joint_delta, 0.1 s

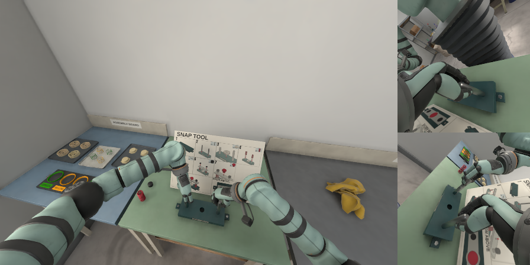R joints 9 33 -21 129 71 -96 21, 348 -141 902, 0 0 -100, 62 78 0, 9, tips 11 28 104, 17 51 105, 4 49 104. L joints 65 18 -63 70 136 -114 -61, 395 -6 903, 0 0 -100, 93 37 0, 9, tips 13 -29 104, 18 -50 104, 3 -51 104. Torso joints 311. Base. Camera 114 -15 1455, 78 -12 -61, -15 -99 1

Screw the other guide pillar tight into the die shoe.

R468447492532370459640491t501503499i500499500m500500500 L535458471441558394424491t500497499i500500499m500502499 T501 B500500500
